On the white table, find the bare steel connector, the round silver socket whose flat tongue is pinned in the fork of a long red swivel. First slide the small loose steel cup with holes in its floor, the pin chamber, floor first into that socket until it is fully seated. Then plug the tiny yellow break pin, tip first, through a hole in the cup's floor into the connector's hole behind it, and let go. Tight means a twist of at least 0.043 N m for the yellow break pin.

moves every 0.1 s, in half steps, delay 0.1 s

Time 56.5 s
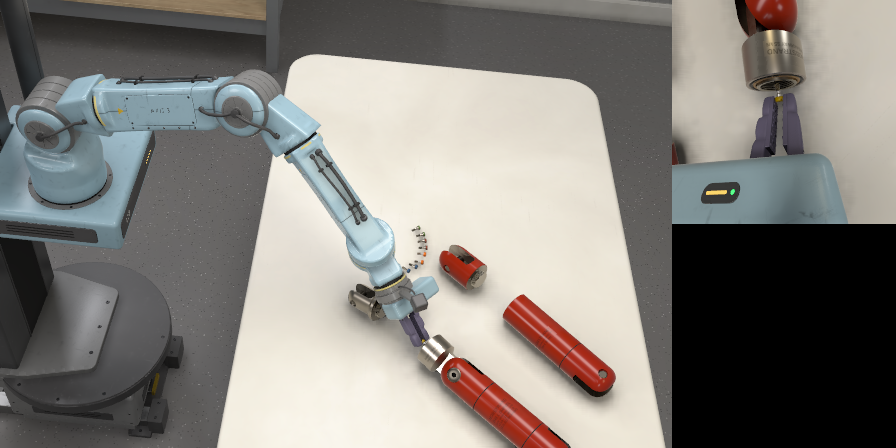C547 R560825469548569446426500433007e480743536

R502496495483500516500
R505498496478500520500
R504498494476498524500
R503500492475498527500
R504498494474500525500
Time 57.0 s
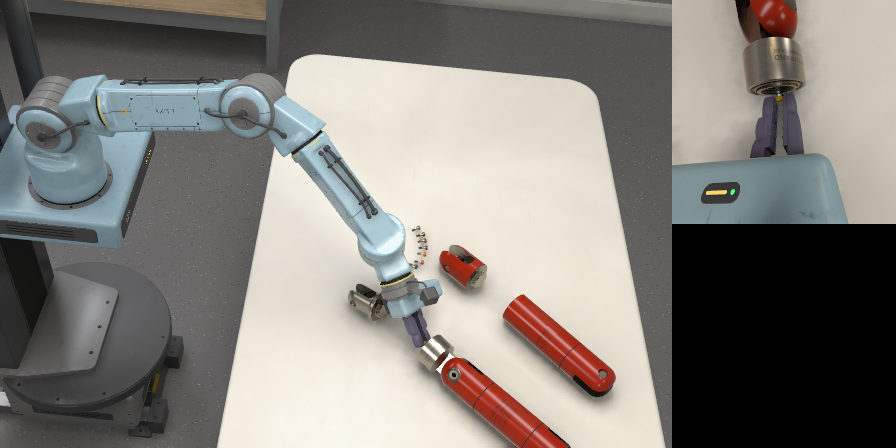C547 R561824468538567437428479434007e482747539

R502500495477500523500
R503500497481498521500
R502498495485500515500
R501500497491500509500
hold
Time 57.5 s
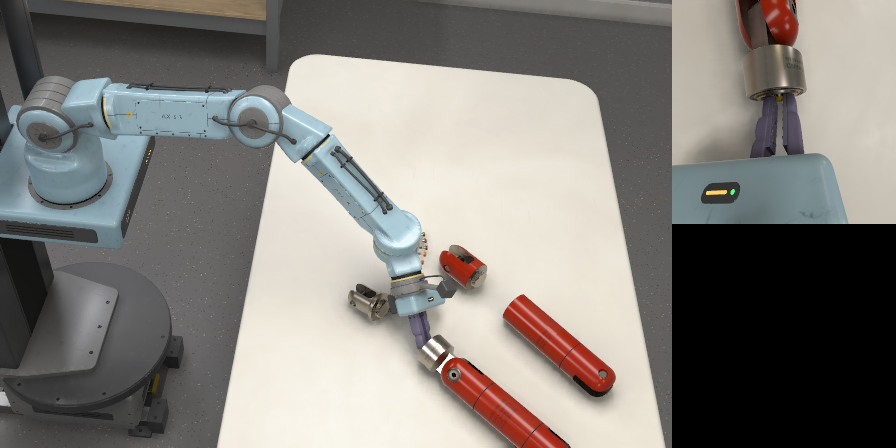C547 R561824467527561425436453439007e485756542

hold
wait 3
R503500501
R503500503
hold
R502500499
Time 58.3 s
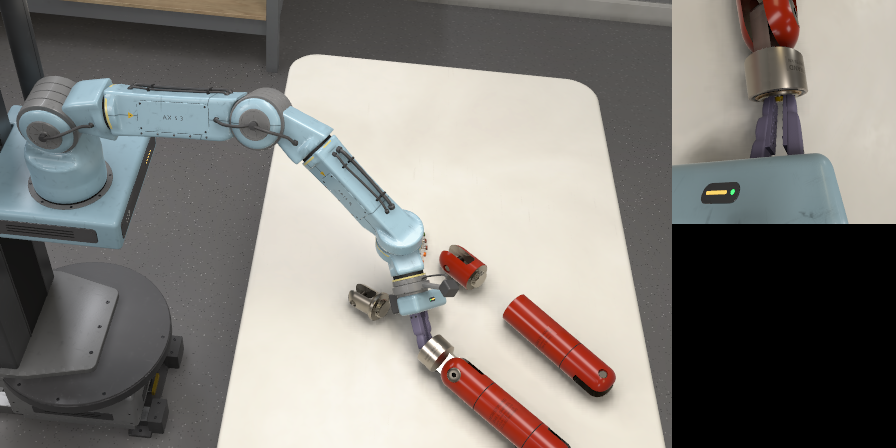C547 R562824467525559423437450441007e485757543

hold
R503502497
R503500497
R503500497
R503498497
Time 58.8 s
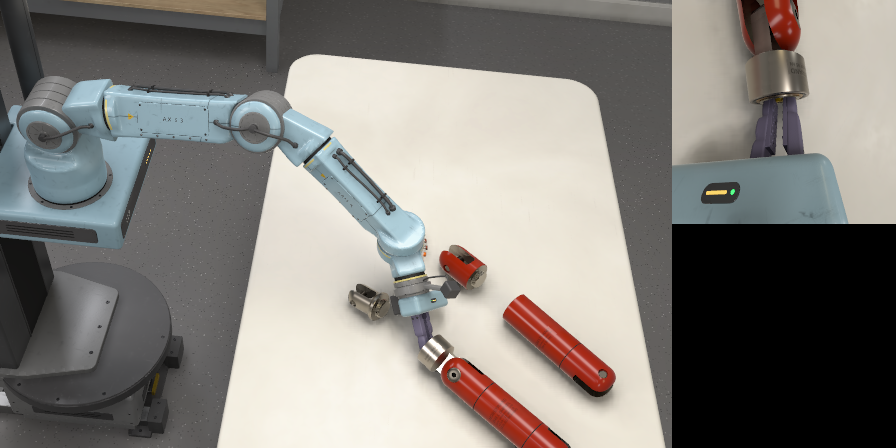C547 R562824466525559423437450441007e485758542

R503500497
hold
R502500499
hold
hold
